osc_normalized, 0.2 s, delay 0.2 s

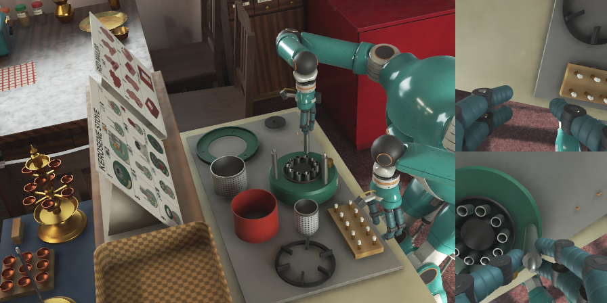R 398 -146 179, 0 0 -100, -55 -83 0, 8, tips 0 -15 145, 12 12 146, -12 9 146. L 400 370 214, -1 0 -100, 14 -99 0, 35, tips 0 27 145, 12 -26 146, -12 -26 147. Base. Camera 929 1283 1245, -15 -79 -60, -96 26 -11

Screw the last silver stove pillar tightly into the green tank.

[0.003, -0.004, 0.022, 0.000, 0.000, 0.000, 1.00, 0.000, 0.000, 0.000, 0.000, 0.000, 0.000, 0.000, 0.000, 0.000, 0.000, 0.000, 0.000, 0.000, 0.000, 0.000, 0.44, 0.000, 0.000, 0.000, 0.000, 0.000, 0.000, 0.000, 0.000, 0.000, 0.000, 0.000, 0.000]
